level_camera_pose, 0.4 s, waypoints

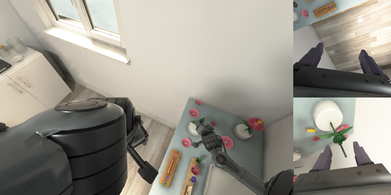R 350 784 314, 17 68 72, -85 -28 46, 57. L -56 392 81, 0 100 0, -85 0 -53, 94. Base. Camera 1755, 0 83 56, 100 0 0
R588696328517568572415472546057 L486598270500600500415500447094 B500500500

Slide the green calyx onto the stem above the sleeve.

R588702330522559578404500527057
